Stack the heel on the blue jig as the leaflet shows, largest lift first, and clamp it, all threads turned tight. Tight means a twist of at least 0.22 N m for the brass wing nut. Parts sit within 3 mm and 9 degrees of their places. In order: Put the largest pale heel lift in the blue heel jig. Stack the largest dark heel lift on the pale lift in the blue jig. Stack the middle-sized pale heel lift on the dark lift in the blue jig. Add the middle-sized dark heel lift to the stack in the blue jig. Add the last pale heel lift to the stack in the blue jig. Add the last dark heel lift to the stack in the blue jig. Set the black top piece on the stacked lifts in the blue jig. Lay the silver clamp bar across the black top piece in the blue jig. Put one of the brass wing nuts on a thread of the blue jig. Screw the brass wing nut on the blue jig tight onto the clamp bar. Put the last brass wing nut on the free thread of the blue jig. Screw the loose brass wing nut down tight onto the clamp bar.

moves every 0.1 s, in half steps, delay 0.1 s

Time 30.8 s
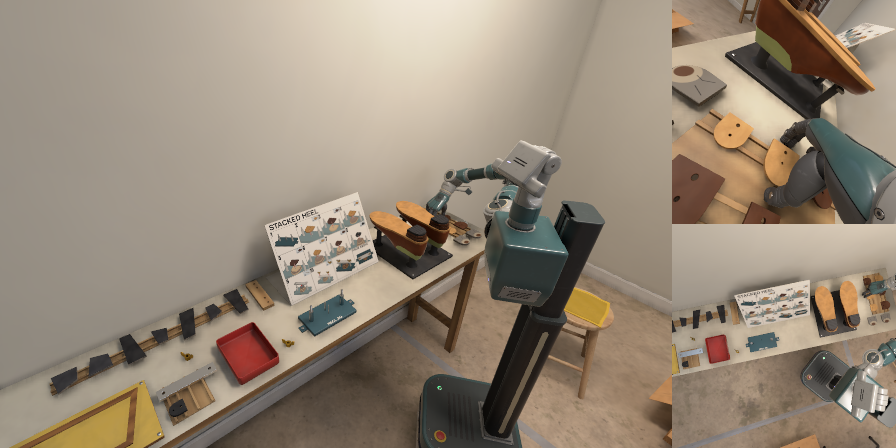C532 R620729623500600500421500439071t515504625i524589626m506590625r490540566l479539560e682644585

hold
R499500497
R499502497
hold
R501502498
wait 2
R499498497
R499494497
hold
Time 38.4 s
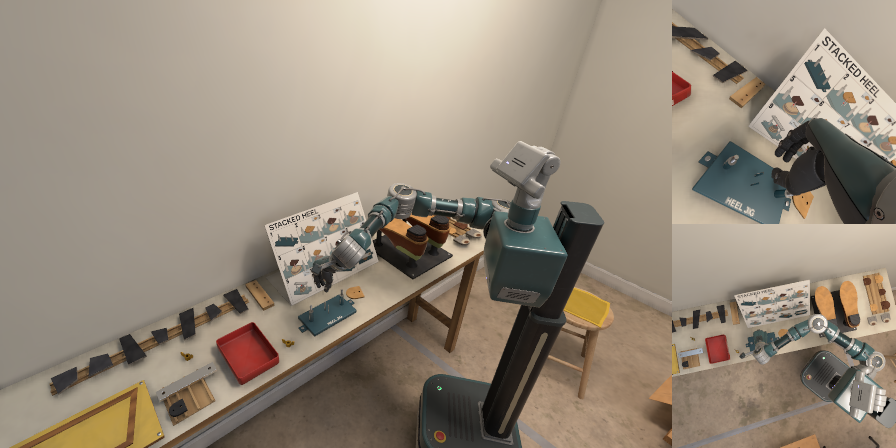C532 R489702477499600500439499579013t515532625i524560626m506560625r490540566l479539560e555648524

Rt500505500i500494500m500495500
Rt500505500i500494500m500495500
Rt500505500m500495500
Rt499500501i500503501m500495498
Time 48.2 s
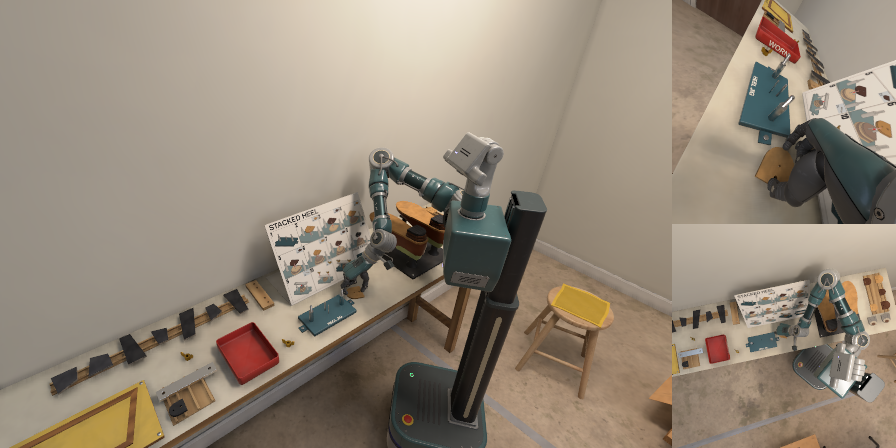C532 R517729501500600500404500473031t516516623i515578622m506545563r490543556l478542551e544637578

R501514498
R501514498
hold
R502514501
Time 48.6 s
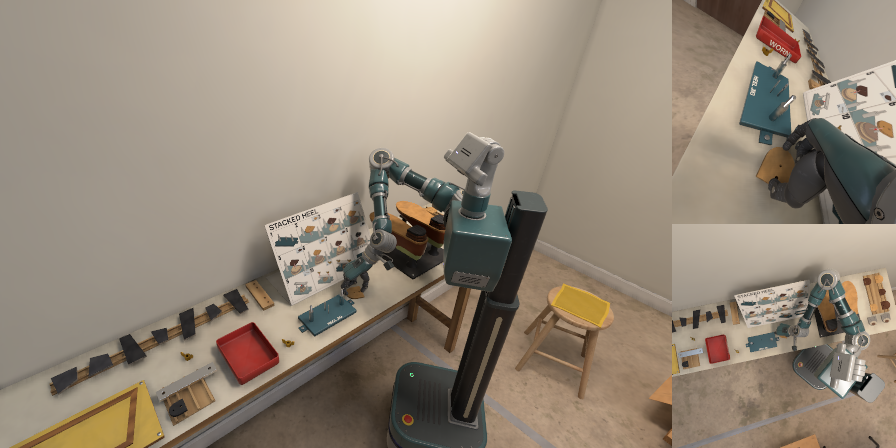C532 R517729500500600500404500473030t515516623i515577622m506545563r490543556l478542551e543637578

hold
hold
R502508501
R502502501
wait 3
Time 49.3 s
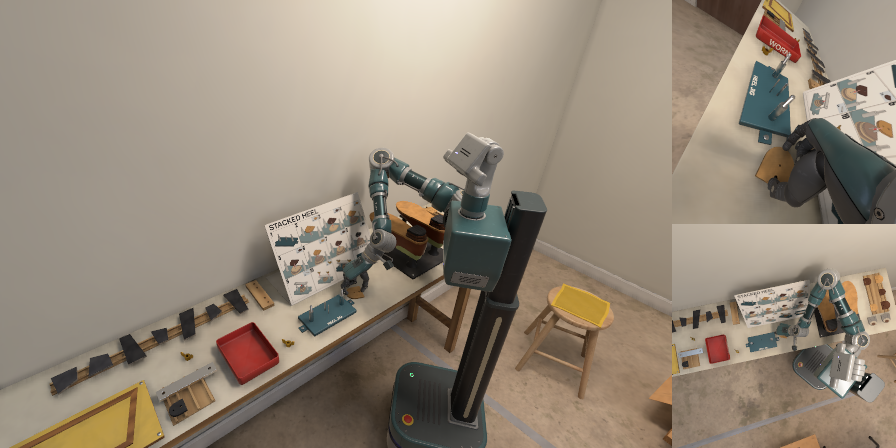C532 R517729501501600500404500473030t516516623i515577622m506545563r490543556l478542551e544637578

R501506498t500499500i500501500
R501508498t500498500i500502500
R501510498i500503500
R503512499t500498500
R503514499t500498501
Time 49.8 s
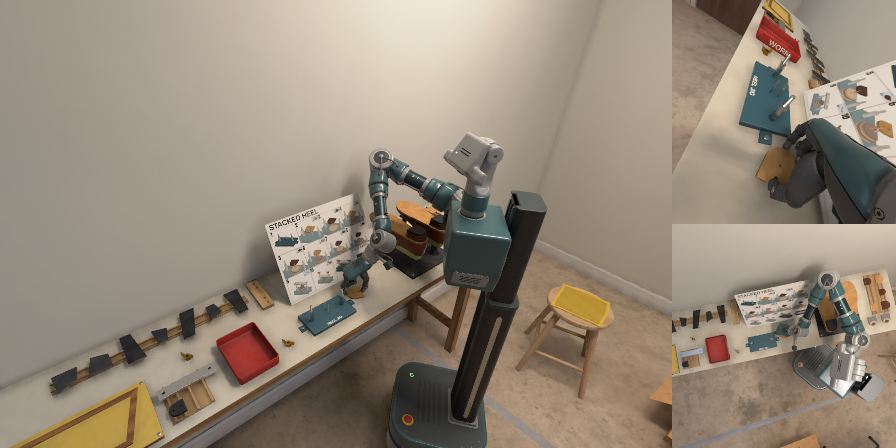C532 R517729500500600500404500473032t515515623i515579622m506545563r490543556l478542551e543637578

R502516501i500501500
R502516501
R502518501t501497501m500500501r500500501
Rl500500501
Ri500501500
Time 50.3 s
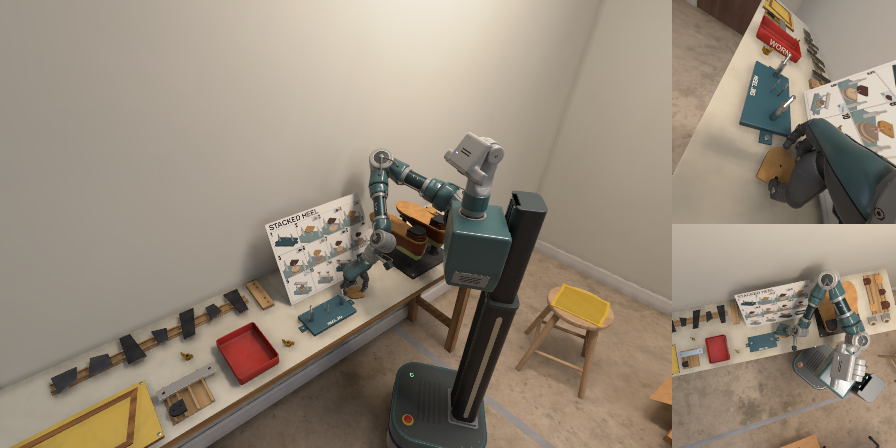C532 R517729500501600500404501473032t515515622i515580622m506545563r490543556l478542551e543637578

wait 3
R504514502
R504510502
R504502500
R504494500
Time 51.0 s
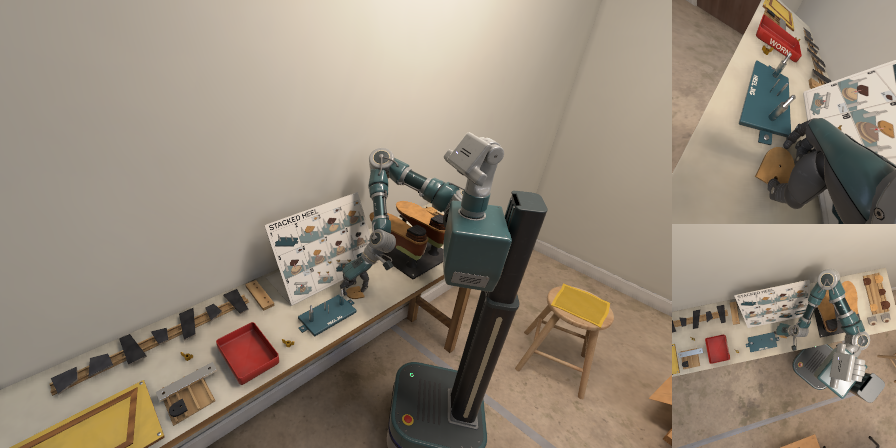C532 R516729501501600500404501473033t516515622i515581622m506545564r490543557l478542552e543637578

R503488499
R501482498e505482503
R502476496
R502476496
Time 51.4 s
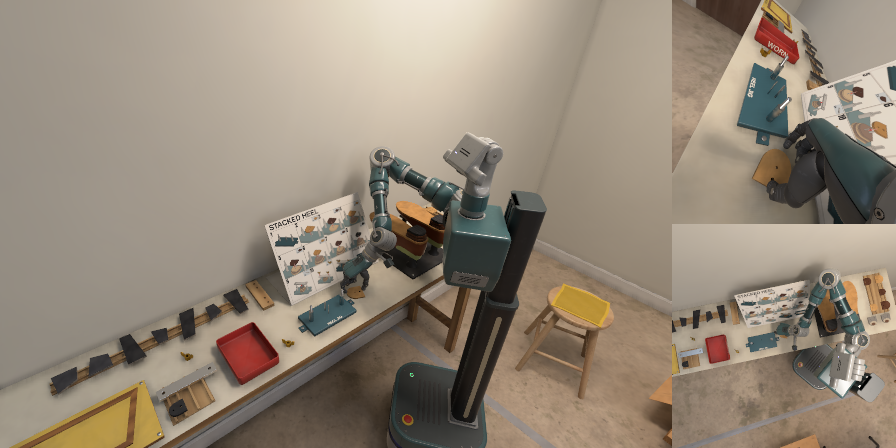C532 R517727501500600500404500473035t516512623i515581622m506545564r490543557l478542552e544636579

R504484497t500494497i500502492m500499510r500497509l501497508
R501494498t500496493
Ri500501492
Rt499501493i500497492m500500503
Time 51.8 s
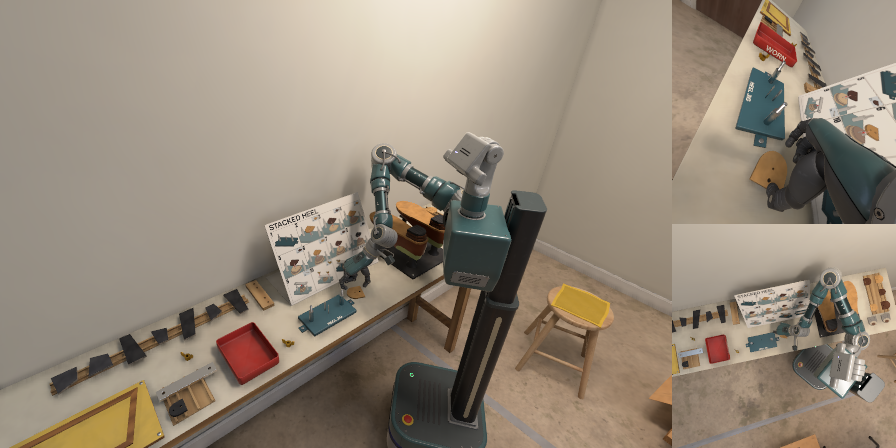C532 R517724501500600500404500473039t516509619i515582615m506544573r490540565l479539559e545633579

Rt500505491
Rt500506492i501496496
Rt501506493i501496499
Rt501504496i501496499
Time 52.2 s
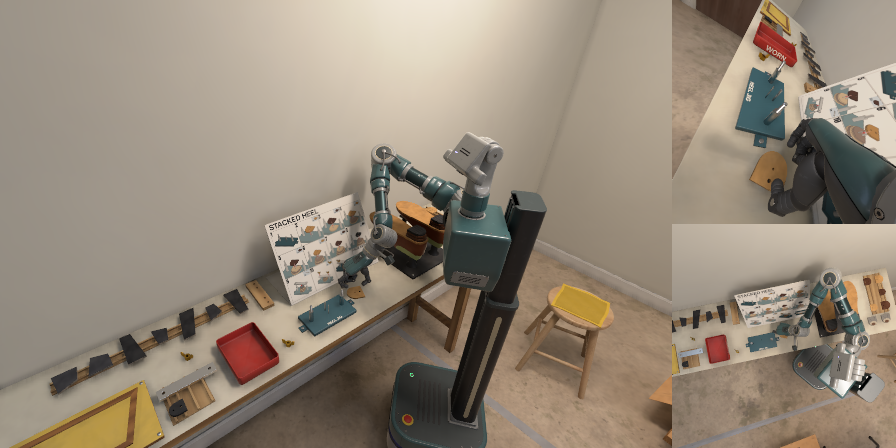C532 R517724501500600500404500473031t516514609i516578608m506543574r490540566l479539560e545633579

Rt501504498i501495500
Rt500505499i500495500
Rt500505500i500495500
Ri500495500
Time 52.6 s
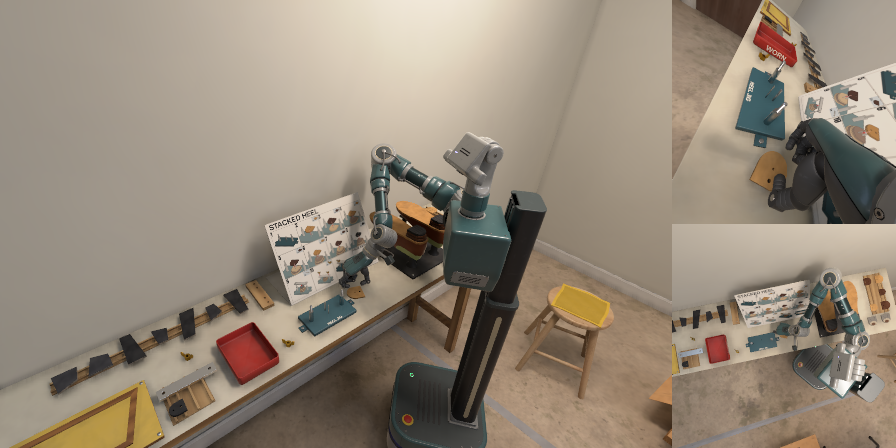C532 R517724501500600500404500473023t516520606i517571608m506543574r490540566l479539560e545633579

Ri501495500
Rt501502500i501495500
Rt501503500i501495500
Rt500504500i500495500
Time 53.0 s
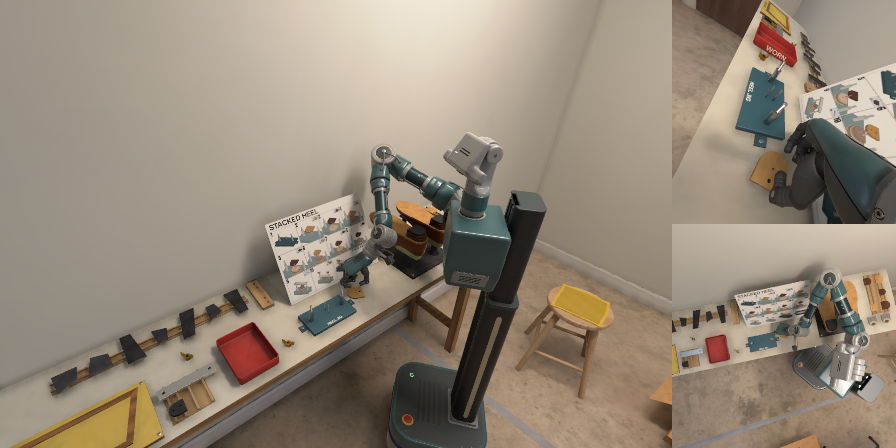C532 R517724501500600500404500473016t517523606i518565608m506543574r490540566l479539560e545633579

Rt500504500i500495500
Rt500504500i500495500
Rt501504500i501495500
Rt501504500i501495500
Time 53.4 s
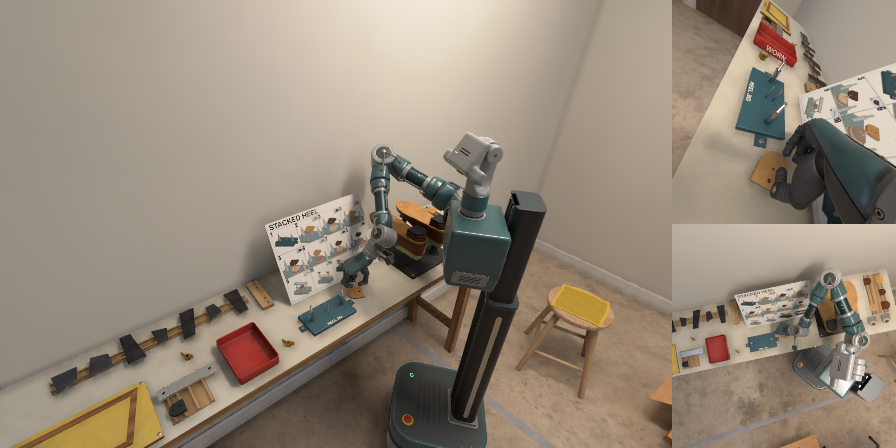C532 R517724501500600500404500473008t517528607i518560608m506543574r490540566l479539560e545633579

Rt500504500i500495500
Rt500504500i500495500
Rt500504500i501495500
Rt500504500
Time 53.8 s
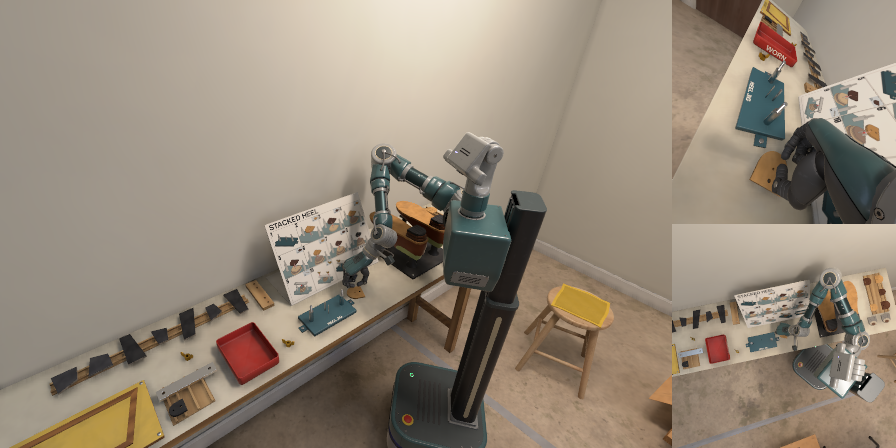C532 R517724501500600500404500473001t518533607i519554608m506543574r490540566l479539560e545633579

Rt500504500
Rt500497500i499511500
Rt500490500i498517500
Rt499484500i497520500
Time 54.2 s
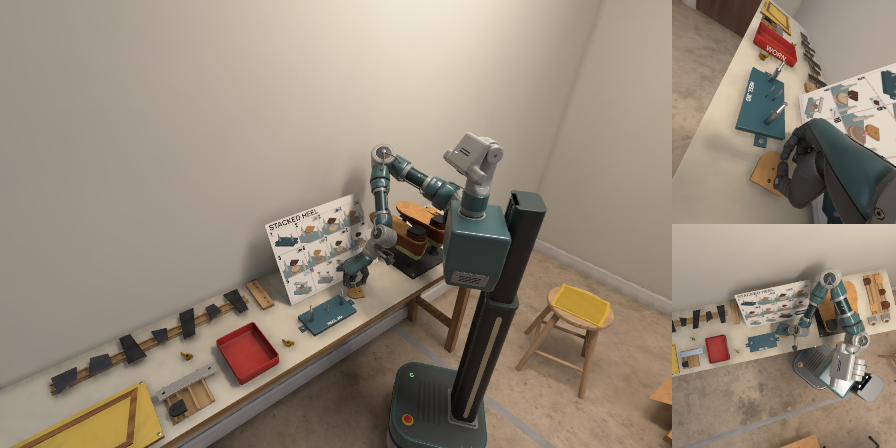C532 R517724501500600500404500473001t518534607i519557608m506543574r490540566l479539560e545633579

Rt498484501i497518500
Rt497485507i497517508
Rt497485513i498513513
Rt498489512
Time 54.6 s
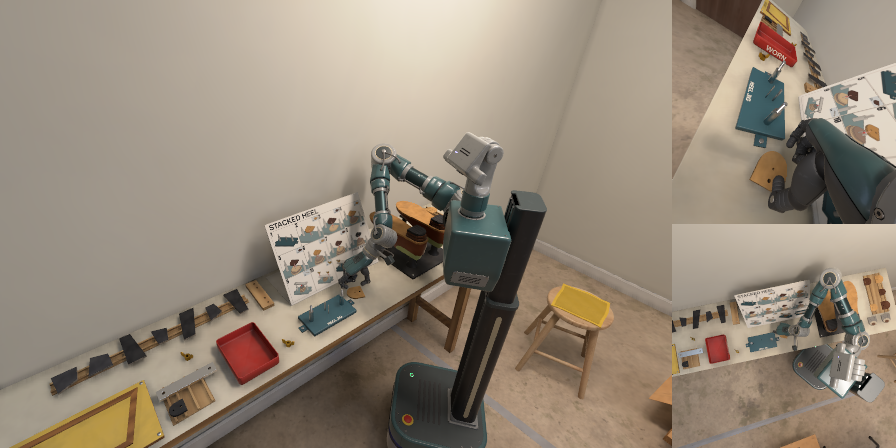C532 R517724501500600500404500473032t515515611i515581613m506543574r490540566l479539560e545633579

Ri500505506
Rt499499502
Rt500501500
Rt501499500
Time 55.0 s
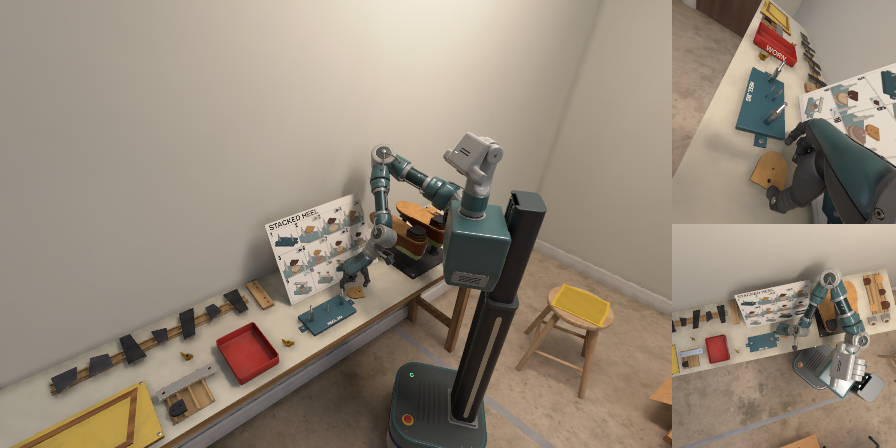C532 R517724501500600500404500473044t514507621i515588622m506543574r490540566l479539560e545633579

hold
hold
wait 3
R503504499500498500500
R504510502t499500500
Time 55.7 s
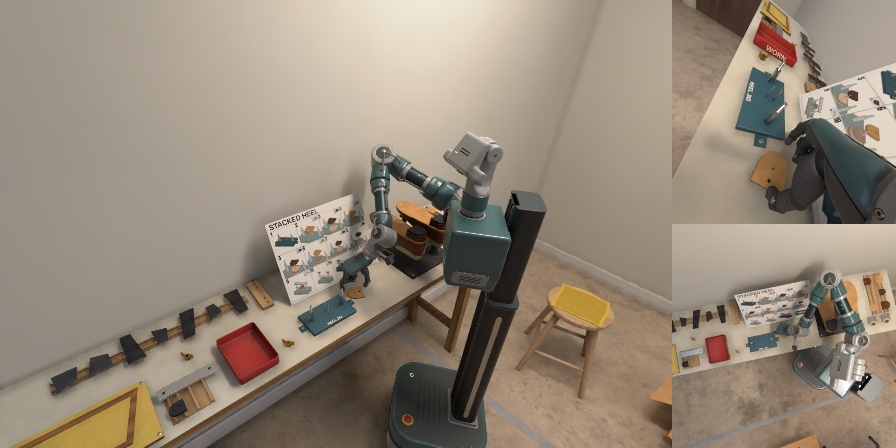C532 R517724501500600500404500473045t515506621i515589622m506543574r490540566l479539560e545633579

R504518502
R503524499
R501522498
R501516498
